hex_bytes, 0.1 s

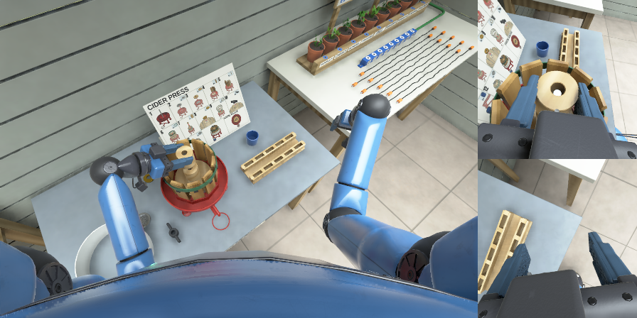R 383 680 492, 13 93 35, 94 0 -33, 80. L -174 638 367, 70 50 51, 59 0 -80, 49. Base. Camera 949, 0 88 48, 100 0 0

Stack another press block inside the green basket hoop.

80080080080080080025578B80884D800800800945800800800
